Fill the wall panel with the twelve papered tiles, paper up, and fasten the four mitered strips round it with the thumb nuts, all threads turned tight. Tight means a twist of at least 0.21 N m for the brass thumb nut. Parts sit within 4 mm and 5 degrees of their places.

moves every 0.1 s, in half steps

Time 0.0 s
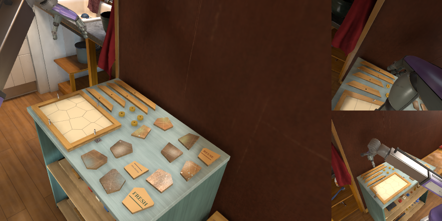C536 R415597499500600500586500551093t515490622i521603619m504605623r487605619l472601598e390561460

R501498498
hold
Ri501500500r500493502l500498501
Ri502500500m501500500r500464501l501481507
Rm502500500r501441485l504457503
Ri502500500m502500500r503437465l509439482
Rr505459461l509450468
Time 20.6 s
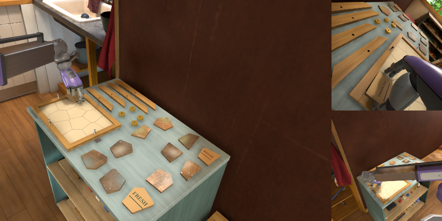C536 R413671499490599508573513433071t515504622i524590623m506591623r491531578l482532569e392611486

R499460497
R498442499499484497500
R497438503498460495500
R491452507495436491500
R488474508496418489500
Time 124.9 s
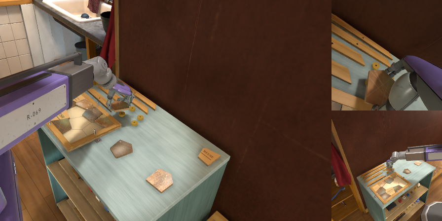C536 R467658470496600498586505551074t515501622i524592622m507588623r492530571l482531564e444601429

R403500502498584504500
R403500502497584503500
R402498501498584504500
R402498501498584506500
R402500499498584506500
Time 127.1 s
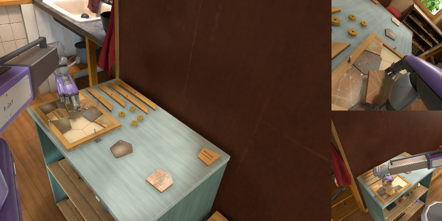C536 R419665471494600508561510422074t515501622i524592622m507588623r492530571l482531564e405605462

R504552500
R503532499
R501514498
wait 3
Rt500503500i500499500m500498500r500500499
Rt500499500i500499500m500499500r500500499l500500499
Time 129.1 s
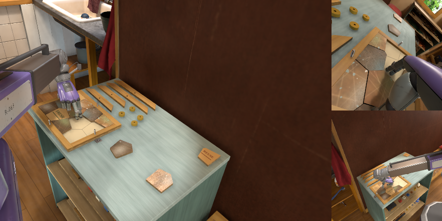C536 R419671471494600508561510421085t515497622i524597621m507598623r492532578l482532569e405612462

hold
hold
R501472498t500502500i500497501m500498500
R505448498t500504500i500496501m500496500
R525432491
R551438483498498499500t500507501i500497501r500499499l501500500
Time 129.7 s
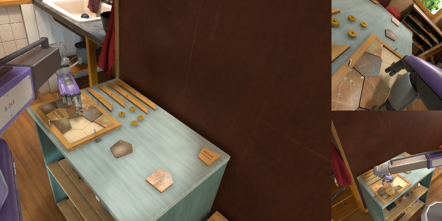C536 R422662471494599508561510421078t515501622i524593622m507594623r492532578l482532570e407606462

R582456470498496499500t500500499i500499500m500500499r500499500
R605482463498494499500t500502500i500498500m500499500
R620496458498494499500t501509500i500495501m500495500r500499497l501500498
R623498457499494497500t500499500i500501500m500499500r500500499l500500501
R623498457499494497500m500501500
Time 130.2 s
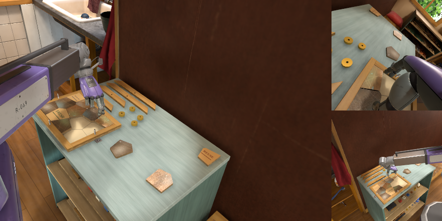C536 R449658461494600506565509424070t515506622i524591623m507591623r492531577l482532569e428601453

R623500457497492497500
R622500459497492497500
R620500458497494497500
R623498457499494497500
R623498457499494497500
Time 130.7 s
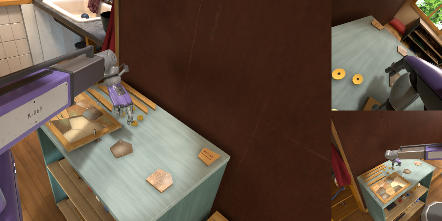C536 R479658451495600504569507428077t515502622i524593622m507594623r492531578l482532570e452601443

R623500457500494496500
R623500457498494495500
R620500458497494497500
R623498457499492497500
R623500457499492497500
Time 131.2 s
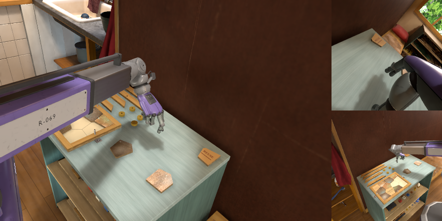C536 R510658441496600503573505432077t515502622i524593622m507594623r492531578l482532570e476602434

R623498457500494496500
R622500459498494495500
R622498459498494495500
R623500457499494497500
R623498457499494497500
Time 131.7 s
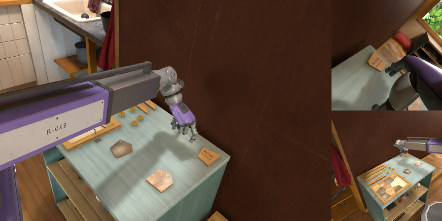C536 R540658431498600501577502436077t515502622i524593622m507594623r492531578l482532570e501602426

R616500458499494497500
R610502462500494496500
R591516470500494496500
R569528475
R544538484499498497500
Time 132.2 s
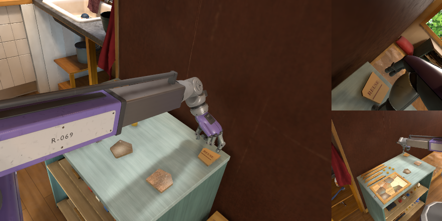C536 R563662423499600500579500439077t515502622i524593622m507594623r492531578l482532570e522606419

R526536490
R509522495
hold
R499498497
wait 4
R499496497
hold
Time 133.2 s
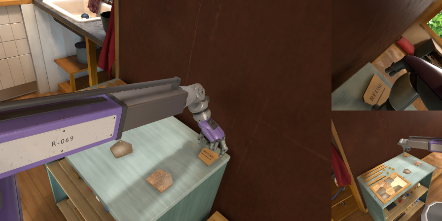C536 R565666423500600500579500439077t515502622i524593622m507594623r492531578l482532570e524610418

hold
hold
R499522497
R499546497
R499548497
R498530499
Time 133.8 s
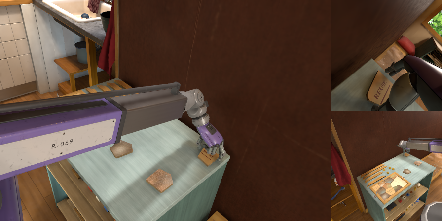C536 R565673423500600500579500439077t515502622i524593622m507594623r492531578l482532570e524616418

R499512497
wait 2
Rt500501500
hold
Rt500504500i500497501m500497500
Rt500505500i500495501m500495500
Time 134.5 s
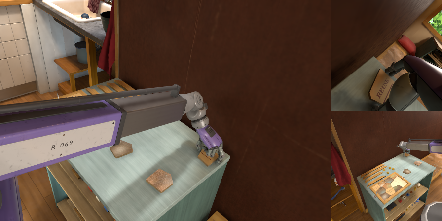C536 R565675423500600500579500439075t515502622i524592622m507592623r492531578l482532570e524618418

Rt500505500
Rt500504500i500495500m500495500
Rt500504500i500497500m500495500
Ri500496500m500495500
Rt500499500i500501500m500495500
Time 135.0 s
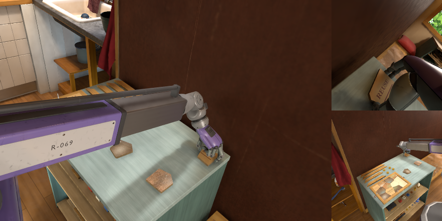C536 R565675423500600500579500439065t515505622i524587623m507585623r492531578l482532570e524618418

Rm500495500
Rt500502500i500498500m500499500
Rt500507500i500495500m500499499r500500498l501500498
Rr500499496l501500497
Rm500498500l501499497
Rm500497500r500499496l501499497
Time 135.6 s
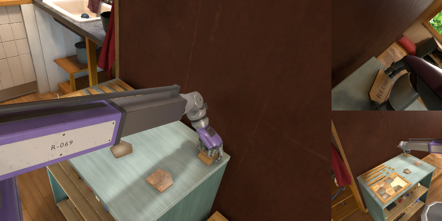C536 R565675423500600500579500439063t515507622i524586623m507584623r492530575l482531567e524618418

Rr500499496l501500497
hold
R501494498
R499474497i500496501r500500497l501500499
R494448499
R470426504
